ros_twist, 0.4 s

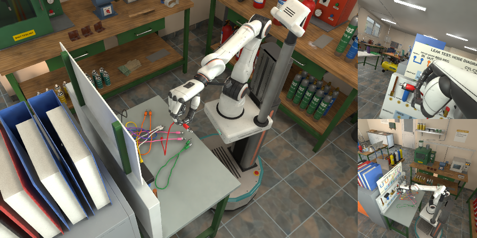R 524 286 490, 40 43 -81, 86 13 50, 0, tips 25 55 154, 27 73 156, 9 64 89, -14 61 79, -31 59 72. Base. Camera 831 953 1409, -26 -58 -77, -92 39 1

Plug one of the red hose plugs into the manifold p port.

twist: {linear: {x: -0.038, y: 0.050, z: 0.081}, angular: {x: 0.46, y: 0.45, z: 0.01}}
gripper: {position: 0.000}
thumb: {thumb_x: 0.000, thumb_y: 0.000, thumb_z: 0.000}
index: {index_x: 0.000, index_y: 0.000, index_z: 0.000}
middle: {middle_x: 0.000, middle_y: 0.000, middle_z: 0.000}
ring: {ring_x: 0.000, ring_y: 0.000, ring_z: 0.000}
little: {little_x: 0.000, little_y: 0.000, little_z: 0.000}
cmd_vel: {linear: {x: 0.000, y: 0.000}, angular: {z: 0.000}}
